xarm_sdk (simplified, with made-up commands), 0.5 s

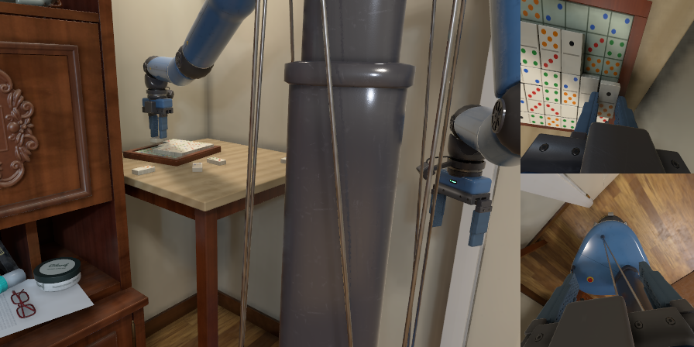R 154 -210 754, 0 0 -100, -76 -65 0, 94. L 459 703 841, 0 0 -100, 14 99 0, 28. Base. Camera -712 -74 1078, 91 31 -26, 33 -94 2
right.set_servo_cartesian([153.7, -210.1, 754.4, 179.9, 0.1, -49.7])
right.set_gripper_position(850)
left.set_servo_cartesian([458.5, 703.2, 841.4, 180.0, 0.1, 172.0])
left.set_gripper_position(255)
base.move(0.0, 0.0, 0.0)

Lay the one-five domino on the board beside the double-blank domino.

right.set_servo_cartesian([153.7, -210.2, 754.3, 180.0, 0.1, -49.7])
left.set_servo_cartesian([457.9, 703.0, 832.0, 180.0, 0.1, 172.5])
left.set_gripper_position(202)
